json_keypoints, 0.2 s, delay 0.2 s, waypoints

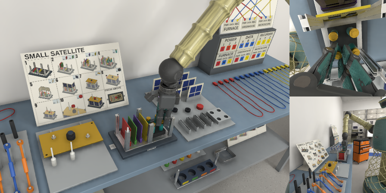R 644 -101 888, 1 -1 -100, 59 -80 1, 13. Camera 333 580 1518, 42 -70 -57, -82 -56 9
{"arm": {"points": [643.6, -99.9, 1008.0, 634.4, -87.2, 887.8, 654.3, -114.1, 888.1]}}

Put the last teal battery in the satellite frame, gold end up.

{"arm": {"points": [643.5, -101.3, 1006.1, 632.7, -85.4, 886.1, 655.6, -116.5, 886.2]}}
